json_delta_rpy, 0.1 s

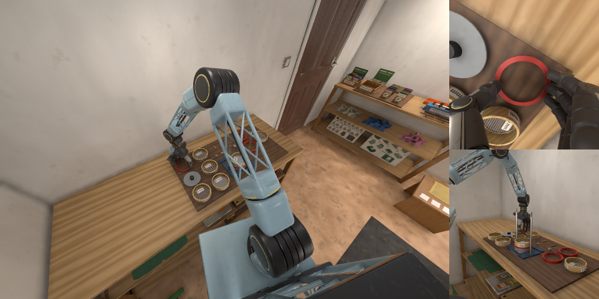R 709 272 42, 1 0 -100, 72 69 1, 91, tips 0 -57 176, 30 53 178, 0 57 178, -30 55 178. Head -17 48. Camera 15 180 883, 64 -20 -74, -29 -96 0

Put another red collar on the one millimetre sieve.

{"arm": {"grip": 0.50}}
